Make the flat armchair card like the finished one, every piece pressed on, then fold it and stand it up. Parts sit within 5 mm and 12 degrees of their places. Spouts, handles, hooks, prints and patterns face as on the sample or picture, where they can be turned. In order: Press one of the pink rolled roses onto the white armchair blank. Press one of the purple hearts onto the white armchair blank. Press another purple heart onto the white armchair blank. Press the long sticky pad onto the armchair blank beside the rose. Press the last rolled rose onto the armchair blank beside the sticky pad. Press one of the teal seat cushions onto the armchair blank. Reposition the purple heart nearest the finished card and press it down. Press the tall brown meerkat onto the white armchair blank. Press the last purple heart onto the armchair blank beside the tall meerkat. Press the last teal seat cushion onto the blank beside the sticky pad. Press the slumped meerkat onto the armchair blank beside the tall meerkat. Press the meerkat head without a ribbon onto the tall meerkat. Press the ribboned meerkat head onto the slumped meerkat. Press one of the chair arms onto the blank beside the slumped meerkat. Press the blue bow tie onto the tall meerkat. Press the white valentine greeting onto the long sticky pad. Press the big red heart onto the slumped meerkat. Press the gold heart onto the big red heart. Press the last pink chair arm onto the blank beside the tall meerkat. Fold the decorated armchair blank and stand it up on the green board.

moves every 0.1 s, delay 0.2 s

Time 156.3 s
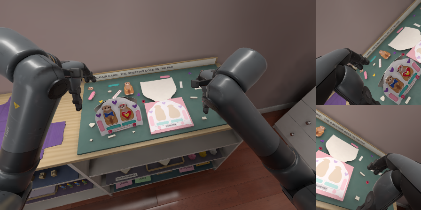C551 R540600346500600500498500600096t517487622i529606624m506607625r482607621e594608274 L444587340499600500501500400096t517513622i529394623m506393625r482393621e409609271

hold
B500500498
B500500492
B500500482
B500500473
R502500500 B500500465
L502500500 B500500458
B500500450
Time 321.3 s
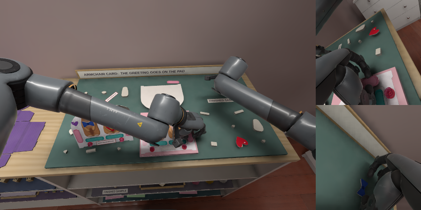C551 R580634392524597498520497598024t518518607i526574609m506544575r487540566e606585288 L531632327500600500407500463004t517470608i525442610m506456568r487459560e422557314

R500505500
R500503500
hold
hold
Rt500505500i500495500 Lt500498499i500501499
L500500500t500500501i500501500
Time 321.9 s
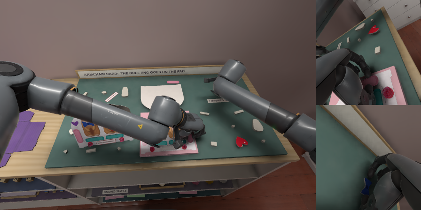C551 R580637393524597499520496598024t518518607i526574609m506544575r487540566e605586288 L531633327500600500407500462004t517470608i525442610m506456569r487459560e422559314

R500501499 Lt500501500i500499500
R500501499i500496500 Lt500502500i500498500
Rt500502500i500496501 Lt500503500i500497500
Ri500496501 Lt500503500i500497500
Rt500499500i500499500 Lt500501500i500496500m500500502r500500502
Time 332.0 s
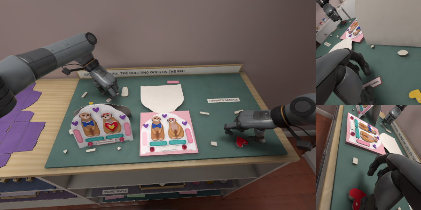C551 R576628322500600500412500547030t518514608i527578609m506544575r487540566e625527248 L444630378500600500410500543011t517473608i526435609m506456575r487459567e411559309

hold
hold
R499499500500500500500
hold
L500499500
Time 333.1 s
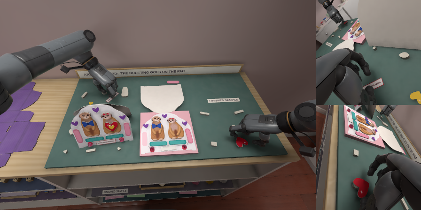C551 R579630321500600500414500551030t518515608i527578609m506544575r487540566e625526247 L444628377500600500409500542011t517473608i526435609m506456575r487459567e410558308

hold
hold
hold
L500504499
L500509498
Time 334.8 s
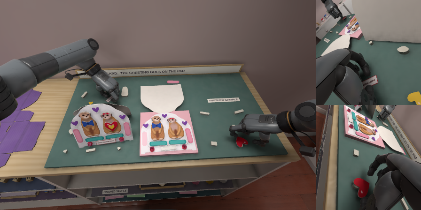C551 R579630321500600500414500551030t518514608i527578609m506544575r487540566e624526247 L445635377500600500408500539008t518471607i525436609m506456575r487459567e411561308

Li500504500
Lt500502500i500501500
Lt500499499i500502499m500500497r500500497
Li500502498
Lt500496499i500504499m500500497
Lm500500497r500500497
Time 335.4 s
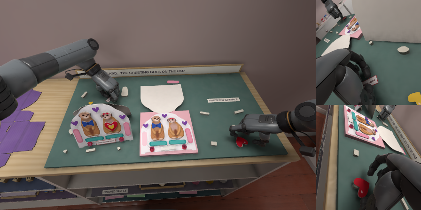C551 R579630321500600500414500551030t518514608i527578609m506544575r487540566e624526247 L445635377500600500408500539004t518470607i525441609m506456574r487459566e411561308

Lt500497499m500500497r500500497
Lm500500497
Lm500500497r500500497
hold
Lm500500497r500499497
hold
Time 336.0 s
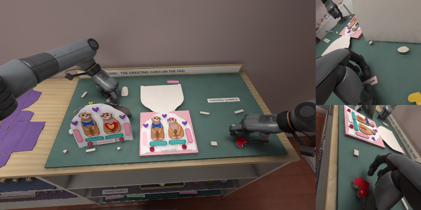C551 R579630321500600500414500551030t518514608i527578609m506544575r487540566e624526247 L445635377500600500408500539004t518470607i525441609m506456569r487459561e411561308

hold
hold
hold
L499496500
L501490499500501500500
L515479497500503500500t501495499i500505498m500499499
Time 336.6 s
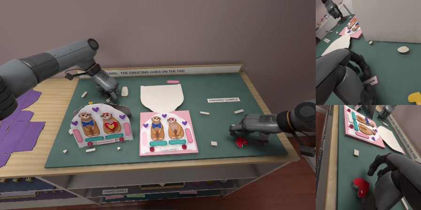C551 R579630321500600500414500551030t518514608i527578609m506544575r487540566e624526247 L445635377500600500408500539004t517470607i525441609m506456566r487458558e411561308

R500500499 L531472492500506500500e499484501
L546477487500509500500e505486504
L555489483500511500500e511493506
L558497478500513500500e513499506
L556499472500515499500t500498499i500502499e514500507
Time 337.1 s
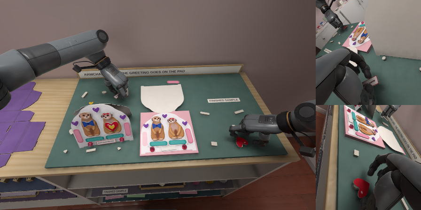C551 R579630321500600500414500551030t518514608i527578609m506544575r487540566e625526247 L461625373500600500413500549001t518467607i525444608m506455565r487458558e411556309

L550499464500520499500t499500501i500500501m500501510r500502509e514499507
L544499457500525499500t499498501i500503501e515499507
L538499451500525500500t499497501r500501507
R500500500 L533499447500523500500t500496501i500503501
L520500462500515499500t500496500
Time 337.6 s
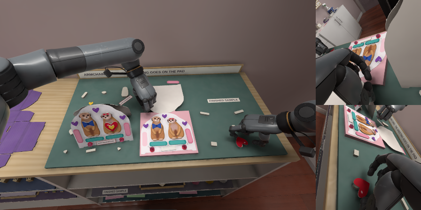C551 R579631321500600500414500551030t518514608i527578609m506544575r487540566e625526247 L489625354500600501437499577000t518464607i524447608m506456573r487460566e418555313

L506500486t500496500
L500500499499500500500t500499499i500502499
L499500501t501498498i500503498m500500498r500500498
Lm500500497r500500497
hold
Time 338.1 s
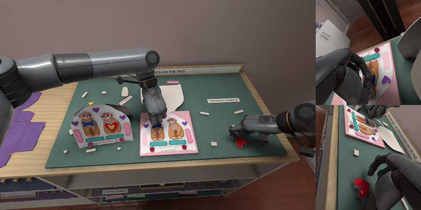C551 R579631321500600500414500551030t518514608i527578609m506544575r487540566e625526247 L496625341500600501451499587000t517461608i524449609m506456575r487460566e420556313

L495499505500496500500t500499499i500501499
L485498514500489500500t500504500i501494500m500500501r500500501
L474499525500482500500t500510501i501487501m500500503r500500503
L465500534500475500500t500512502i502486501
L462500538500474500500t500509501e482497491
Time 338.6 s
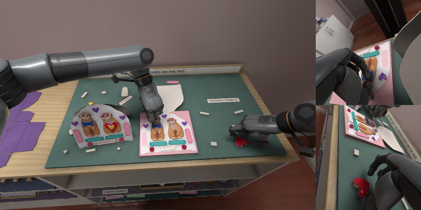C551 R579631321500600500414500551030t518514608i527578609m506544575r487540566e624526247 L491625345500600501442499581000t517462607i524447608m506456572r487460564e417555313

L462500538500477500500e487497493
L462502537500483500500e495502498
L461505538e505506502
L468508532e513507506
L479512520
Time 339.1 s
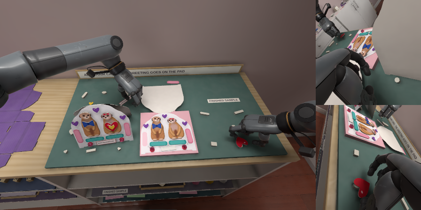C551 R579631321500600500414500551030t518514608i527578609m506544575r487540566e625526247 L471625366500600500415500552011t517473608i526435609m506456575r487460567e410555309

L490510510500500501500
L497504504
hold
hold
hold
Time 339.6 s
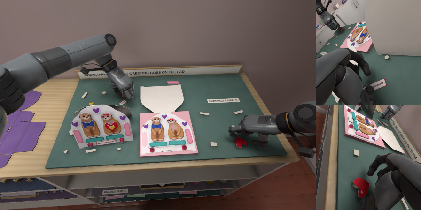C551 R579631321500600500414500551030t518514608i527578609m506544575r487540566e625526247 L462629374500600500415500552011t517473608i526435609m506456575r487460567e415559311

L500504500
L500508500
L500510500
L500510500
L500509499
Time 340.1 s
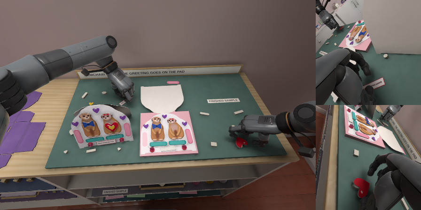C551 R579631321500600500414500551030t518514608i527578609m506544575r487540566e625526247 L462632374500600500415500552011t517473608i526435609m506456575r487460567e415560311

L500508499
L500507500
L500506500
hold
L500502500
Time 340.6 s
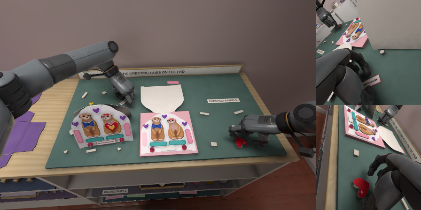C551 R579631321500600500414500551030t518514608i527578609m506544575r487540566e625526247 L462636374500600500415500552011t517473608i526435609m506456575r487460567e417562311

Li500499500
hold
Lt500497500i500503500
L500501500t500495500i500505500
hold
Li500505500
Li500505500
Li500502500
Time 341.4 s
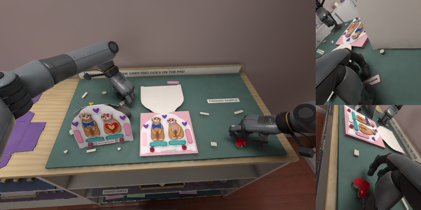C551 R579631321500600500414500551030t518514608i527578609m506544575r487540566e625526247 L462636374500600500415500552005t518469607i525438609m506456575r487460567e417563311

Lt500501499i500501499
Lt500499498i500502498m500500497r500500497
hold
Lt500497499i499504499m500500497r500500497
Lm500500497r500500497
Lm500500497r500500497
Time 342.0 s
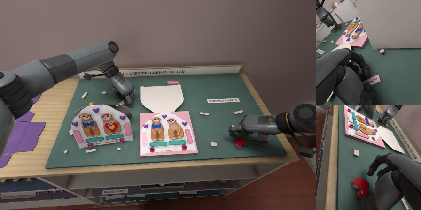C551 R579631321500600500414500551030t518514608i527578609m506544575r487540566e625526247 L462637374500600500415500552004t517469607i525441608m506456573r487460565e417563311

Lt501496499m500500497
Lm500500497r500500497
Lm500500497r500499498
hold
hold
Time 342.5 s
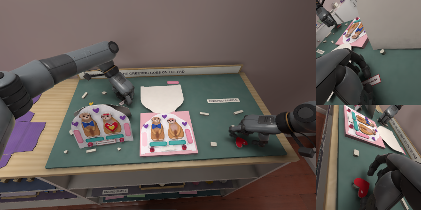C551 R579631321500600500414500551030t518514608i527578609m506544575r487540566e625526247 L462636374500600500415500552004t517469607i525441609m506456568r487460561e417563311

Lm500499498r500499499
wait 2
L500498500
L500494500
L500489500
L502485499500502500500
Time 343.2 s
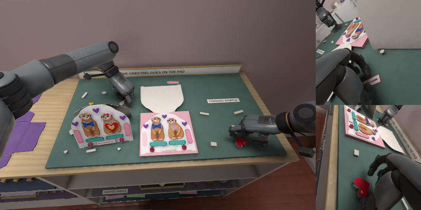C551 R579631321500600500414500551030t518514608i527578609m506544575r487540566e625526247 L462636374500600500415500552005t517469607i525441609m506455565r487458558e417563311

L516480496500510500500
L532478490500519500500e519489511
L542484478500526500500e520490510
L544492467499529500500e518496507
L539497460499530500500e513499504
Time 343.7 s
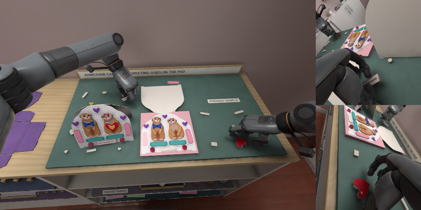C551 R580631321500600500414500551030t518514608i527578609m506544575r487540566e625526247 L470627372500600500423500564005t518469607i525441609m506455565r487458558e420558313

L534499457500529499500e511499504
L531499454500523499500e505498502
L531499449499515500500e500498500
L530500446499507500500e497501499
L528500445e494500498
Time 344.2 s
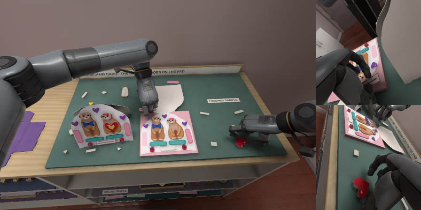C551 R579631321500600500414500551030t518515608i527578609m506544575r487540566e625526247 L491625350500600501466499594005t518469607i525441609m506455565r487458558e426556315

L525501444500500499500e497501499
L523503447e500501500
L517507460
L510510476
L505507490
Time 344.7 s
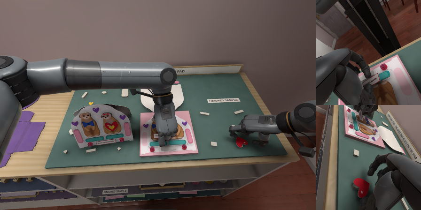C551 R579631321500600500414500551030t518514608i527578609m506544575r487540566e625526247 L506626321500600501473499596005t518469607i525441609m506455565r487458558e424556315

hold
hold
hold
R499504500 L501504500500503500500
R499509500 L502508501500506500500
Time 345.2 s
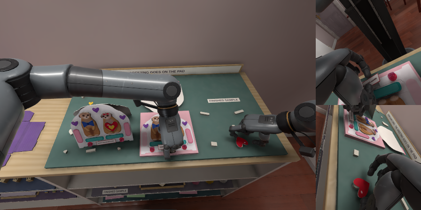C551 R579631321500600500414500551030t518514608i527578609m506544575r487540566e625526247 L509629314500600500473500596005t518469607i525441609m506455565r487458558e425558315

R499510500 L502509501t500497499i500505497
R500509500 L501507500
R500506500 L500503500
R499504500
hold
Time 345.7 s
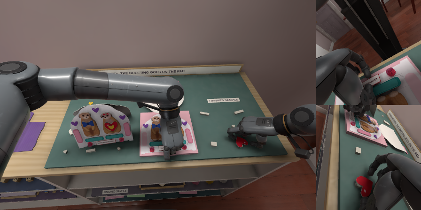C551 R579634321500600500414500551030t518514608i527578609m506544575r487540566e625529248 L509632314500600500478500597005t517470608i525441609m506455565r487458558e427560315

L500500500
hold
hold
Rt500505500i500495500 Lt500498499i500502499
Lt500499500i500501500
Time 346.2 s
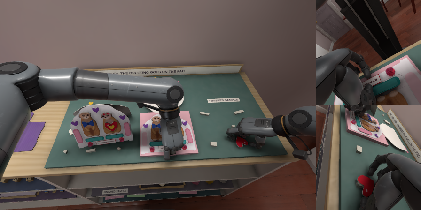C551 R579636321500600500414500551030t518514608i527578609m506544575r487540566e626530248 L509632314500600500478500597005t517470608i525442608m506455565r487458558e427560315

Ri500495500 Lt500501500i500499500
Rt500503500i500495500 Lt500502500i500498500
Rt500503500i500495500 Lt500503500i500497500
Rt500499499i500499499 Lt500501500i500496500m500501503r500501503
Rt500501499i500498499m500500498r500500499 Lm500501506r500501505
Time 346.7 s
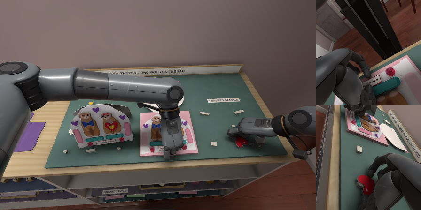C551 R579635321500600500414500551022t518519608i526572609m506544575r487540566e626530248 L509632314500600500478500597007t517471608i525441608m506455565r487458558e427560315

Rt500502499i500498499m500500497r500500497 Lt500499500m500501507r500501506
Rt500504499i500496499 Li500499501m500500506r500501505
Rm500500497r500500497 Lm500500504
R500500500t500504499i500496499m500500497r500500497
Rm500500497 Lr500500501
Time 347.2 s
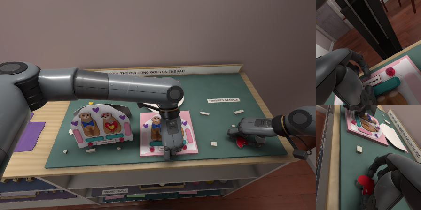C551 R579635321500600500414500551021t517520608i526571608m506544572r487540564e626530248 L509632314500600500478500597008t517471608i525437609m506456572r487460565e427560315

Rm500500497r500500497 Lm500500501
Rm500500497r500500497
Lm500500501
Rm500500497r500501498
hold
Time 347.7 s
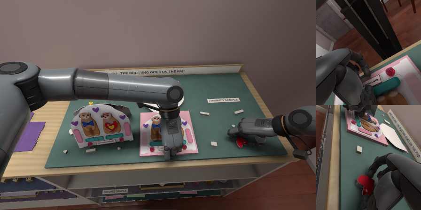C551 R579635321500600500414500551021t517520608i526571608m506544567r487540559e626530248 L509632314500600500478500597008t517471608i525437609m506456574r487460566e427560315

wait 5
L500496500
L501493502501500500500
L505495510504500501500
L508499518507500502500
L506502514
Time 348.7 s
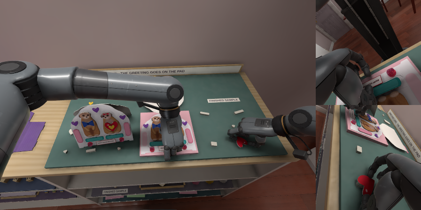C551 R579635321500600500414500551021t517520608i526571608m506544565r487541558e626530248 L510631315500600501478499597008t517471608i525437609m506456575r487460566e427559316

L502505505
L500506500
L500506499
L500504500i500499500
hold
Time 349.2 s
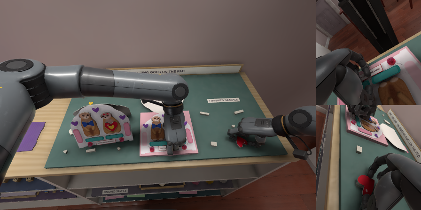C551 R579635321500600500414500551021t517520608i526571608m506544565r487541558e626529248 L512632320498600507478493597008t517471608i525437609m506456575r487460566e431559316

hold
hold
R500496500 L500497500t500502500i500495502e501493501
R499490501500498500500 L498491503501498500500i500494502e496492500
R491484502500489500500 L491484515500490501500i500496501e488491498
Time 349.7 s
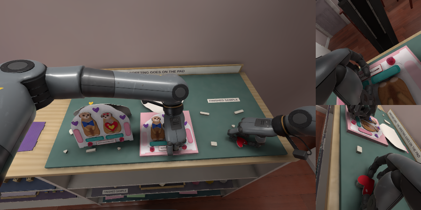C551 R579635321500600500414500551021t517520608i526571608m506544565r487541558e626530249 L512632320498600507478493597008t517471608i525437608m506456575r487460566e431559317

R482481503500478500500 L482482529499481502500i500500499e481490496
R476485504500471500500 L475487539499474503500e477489494
R475492504499469500500 L472495542499470503500
R475496504499468500500 L470498543498469503500i500501500
R475498504500468500500 L468500541498469503500
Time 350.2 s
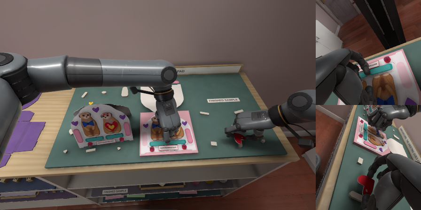C551 R572628322500600501403500524021t517520608i526571608m506544565r487541558e627532251 L505625331494600505454493588012t517473608i526433609m506456575r487460566e424554315

R475499504500469500500 L466500539498469502500e480496491
R474499504500468500500 L464501536498469502500e480496490
R474500504499468500500 L462501533498469501500e478496488
R475500504499468499500e485528537 L461501530497469501500e477496488
R475500503500468499500e481524537 L459500527497469501500e477496487
